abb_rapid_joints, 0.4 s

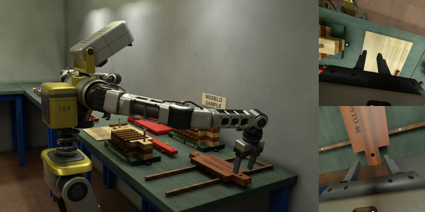R joints 79 60 -79 47 -83 89 -104, 489 -513 937, 0 20 -98, 100 0 0, 68. L joints 93 80 -90 133 -81 100 -126, 271 302 994, -19 4 -98, 0 100 4, 30. Torso joints 435. Base. Camera -403 -1316 1400, 52 83 -19, 85 -53 3
T_ROB_R: MoveAbsJ [78.7,59.8,-79.4,46.7,-83.3,89.5,-103.9], vmax, fine, tool0;
T_ROB_R: g_MoveTo 67.8;
T_ROB_L: MoveAbsJ [92.6,80.1,-90.3,132.8,-80.6,99.7,-126.0], vmax, fine, tool0;
T_ROB_L: g_MoveTo 30.3;
Set_torso [434.8];
Set_base [0.0,0.0,0.0];

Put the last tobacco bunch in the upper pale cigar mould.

T_ROB_L: MoveAbsJ [86.9,83.0,-91.7,112.3,-89.8,97.0,-150.5], vmax, fine, tool0;
